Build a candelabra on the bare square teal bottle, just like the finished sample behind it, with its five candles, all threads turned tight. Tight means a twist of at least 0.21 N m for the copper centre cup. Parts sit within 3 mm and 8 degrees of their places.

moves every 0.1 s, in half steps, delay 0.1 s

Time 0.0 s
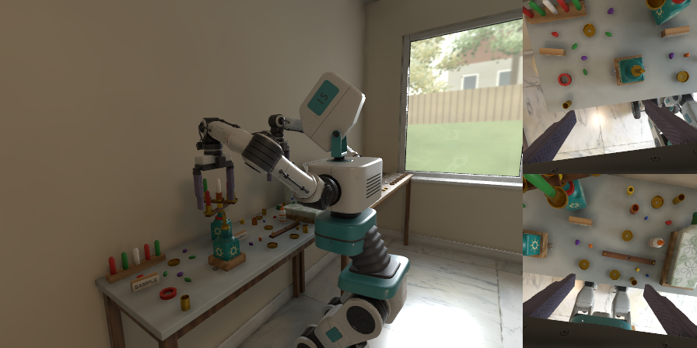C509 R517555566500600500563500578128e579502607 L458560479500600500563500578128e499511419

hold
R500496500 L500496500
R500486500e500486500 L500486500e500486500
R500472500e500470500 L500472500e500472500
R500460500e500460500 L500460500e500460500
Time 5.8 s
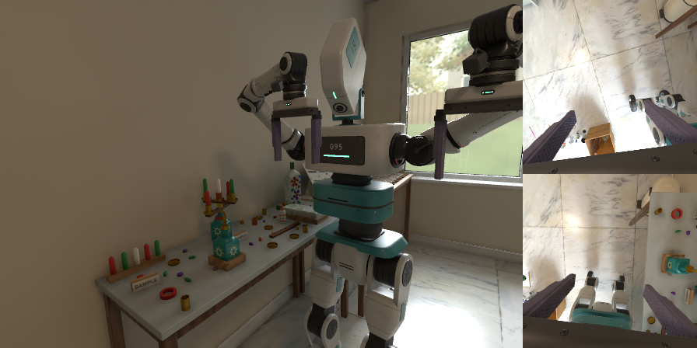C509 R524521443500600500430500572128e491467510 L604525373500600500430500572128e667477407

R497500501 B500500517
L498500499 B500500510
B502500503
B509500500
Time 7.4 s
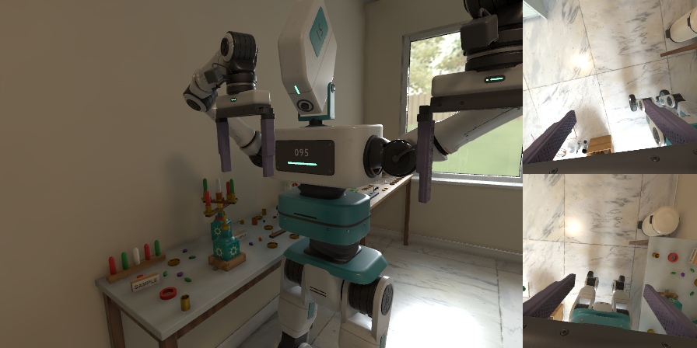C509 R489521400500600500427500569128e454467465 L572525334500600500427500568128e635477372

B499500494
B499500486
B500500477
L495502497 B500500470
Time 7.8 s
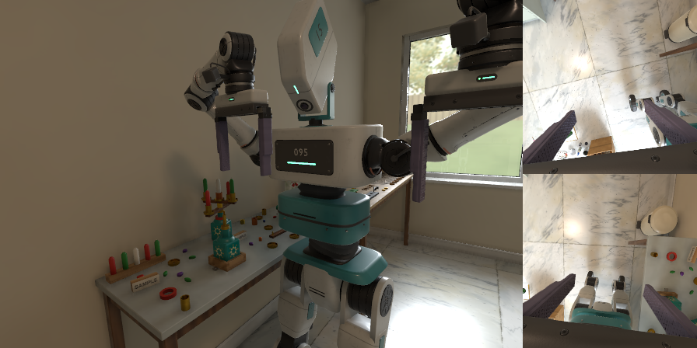C509 R488520402500600500429500571128e454467467 L569525334500600500429500571128e633477370

B500500463
B501500456
R499500502 B501500449
B500500443
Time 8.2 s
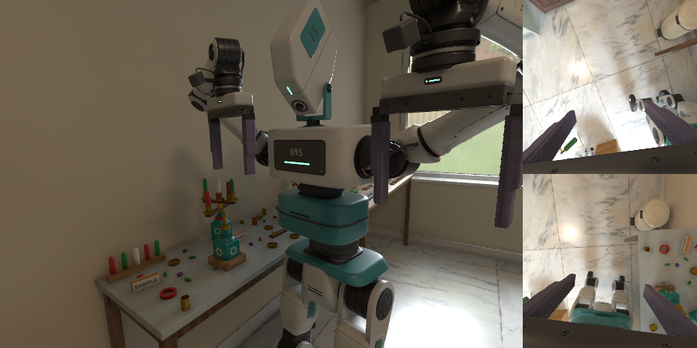C509 R480520410500600500438500579128e454467478 L552525333500600500438500579128e621476361

B500500438
L499498502 B500500433
B500500428
B500500425
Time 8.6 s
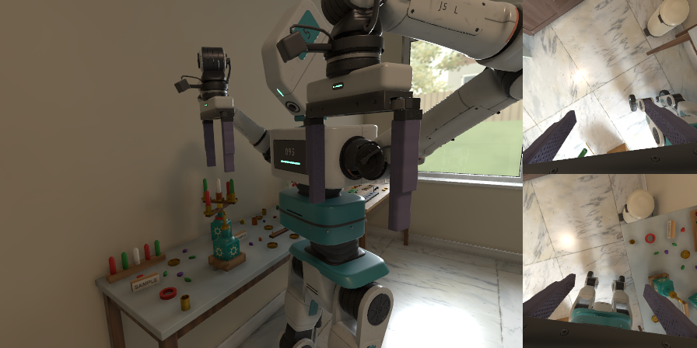C509 R470520426500600500455500589128e457467496 L525525335500600500455500589128e600476350

R499500502 B500500422
B500500420
B500500419
B500500418
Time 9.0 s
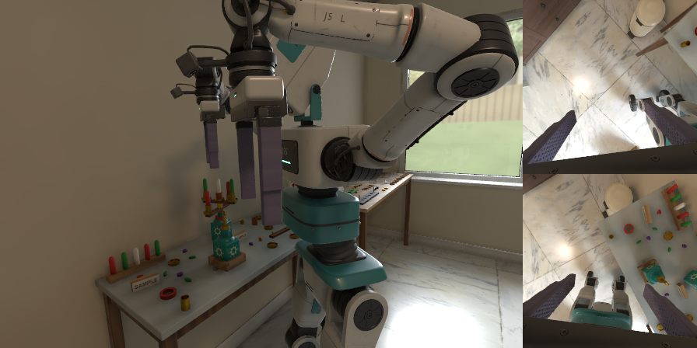C509 R462520447500600500478500597128e467467518 L494525346500600500478500597128e570476343

B500500418
B500500419
B500500421
B500500423
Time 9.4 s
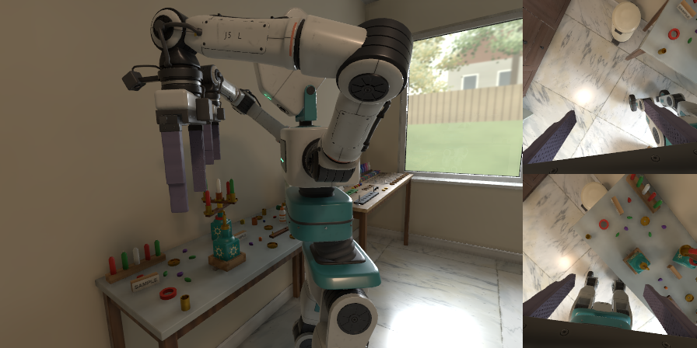C509 R460520471500600500503500600128e482467538 L465525365500600500503500600128e538476342

B500500427
B500500431
B500500435
B500500440
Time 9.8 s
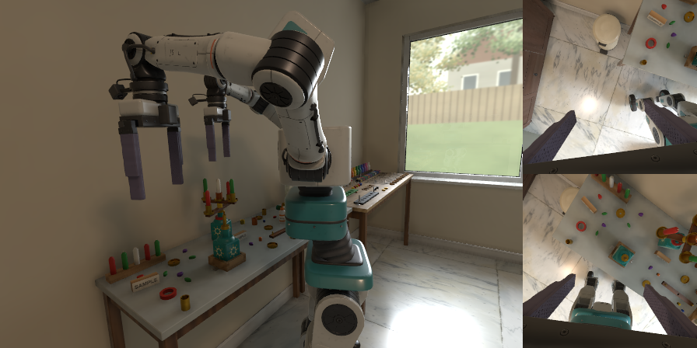C509 R462520491500600500525500597128e499467553 L444525387500600500524500597128e510476349

B500500446
B500500452
L501500498 B500500459
B500500466
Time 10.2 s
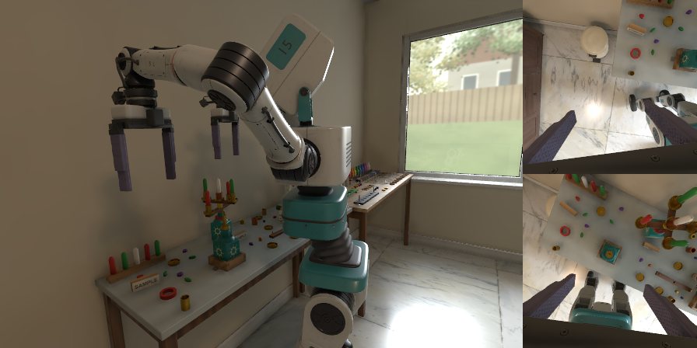C509 R467520505500600500540500592128e514467560 L433525405500600500540500592128e491476358

R499500497 B500500473
B500500481
L501500498 B500500489
hold
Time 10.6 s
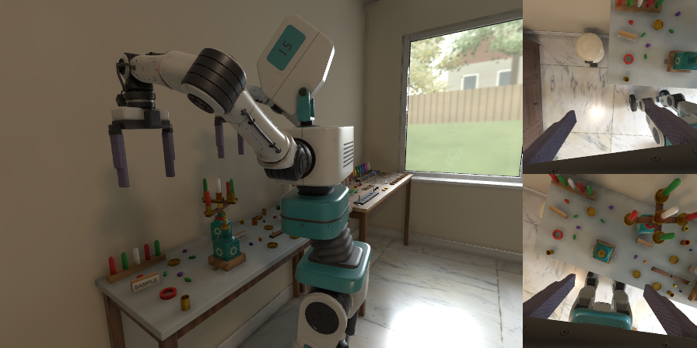C509 R470520511500600500547500589128e522467563 L428525414500600500546500589128e481476363

hold
R510516512500508500460 L501526498500500500460
R520536526500518500460 L502554496500498500460
R529552540500528500460 L508576493500498500460
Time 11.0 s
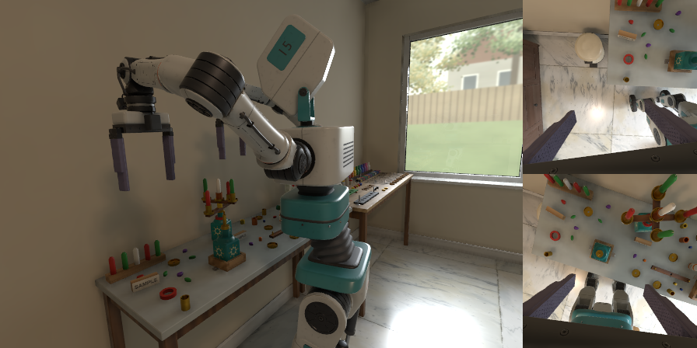C509 R472523513500600500551500586128e524467565 L429529414500600500546500589124e481478363

R535562547500532500500 L512590486500498500460
R535562547500532500460 L516592481500498500478
R532558543500530500460e535512541 L518586482
R532556543500530500460e537512537 L521584486e517548475
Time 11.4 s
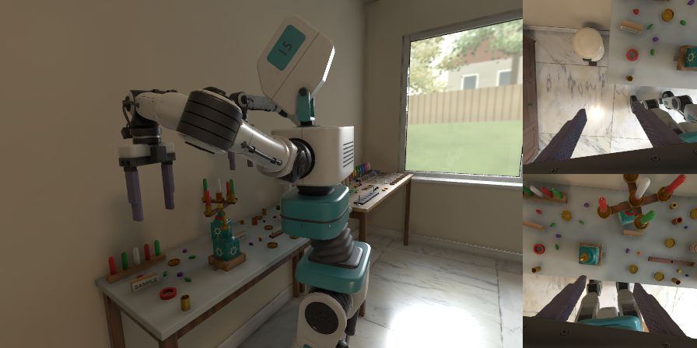C509 R479536523499600500569500572078e530471576 L431548411500600500545500589084e480492356

R534558544501530498473e537516537 L522588487e535498484
R536562548499532497500e536522539 L522592489498498499500
R538566549500534500500e540524541 L518600500500496500500
R537570550500536500500e544526538 L509602518500496500500
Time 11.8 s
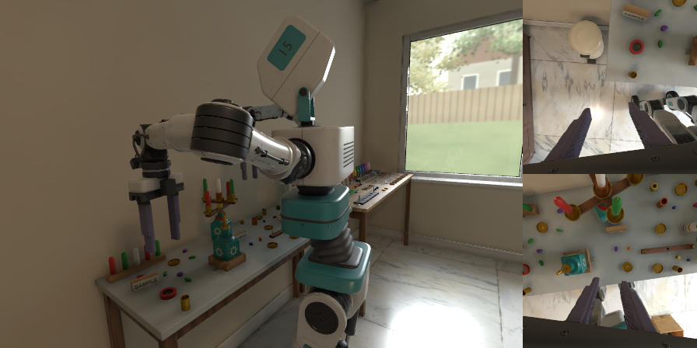C509 R486549533500600500585500553040e539475584 L436568409500600500544500590070e485497352

R539568551500536500500 L498598535
R539568551500536500500 L486592549500498500500
R537568550501534498500 L478584561
R539568551501534498500 L473580567500498500500e442656544
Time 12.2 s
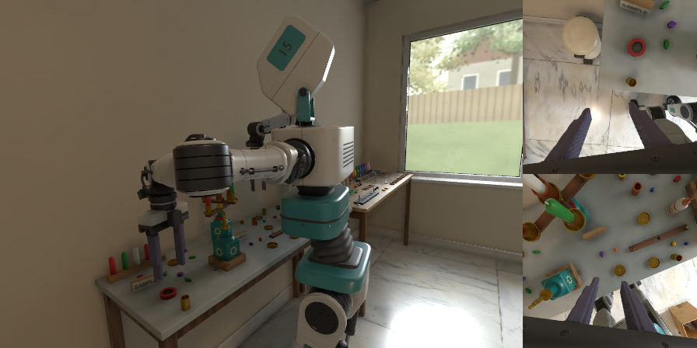C509 R495565544500600499596501528040e549481593 L434589417500600500543500590070e476510353

R539568551500536500500 L468576571500498500500e451644560
R539568551500536500500 L465568577499498502500
R539570551500536500500e548554525 L465566578
R539570551501536498500e552570526 L462564579501498503500
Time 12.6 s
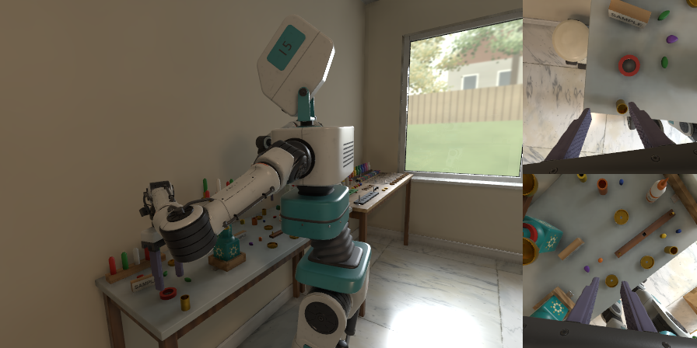C509 R503580556500600499600500501040e559490599 L427606433501600500541500591070e465542366

R539568551501536498500e554574521 L461560577
R539568551502534501500e561570513 L465550570500498500500
R539568551502534501500e560560506 L473538553
R537568550500536500500e558552500 L480524535501498503500
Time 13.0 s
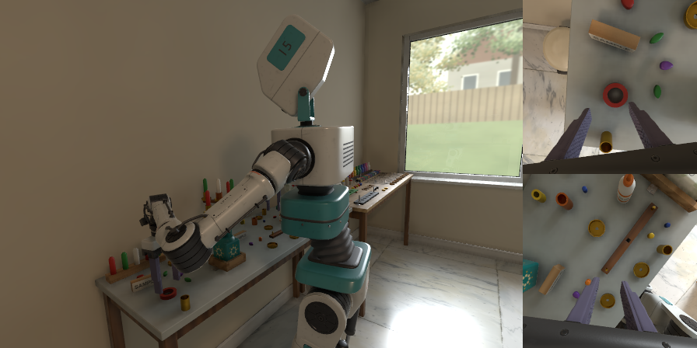C509 R511596567500600499597500474040e572506604 L419618449501600499540500592070e458556384

R537568550500536500500e554544496 L488514519
R539568551502536501500 L495506509
R539566551502536501500 L498502504
R535560547500532500500
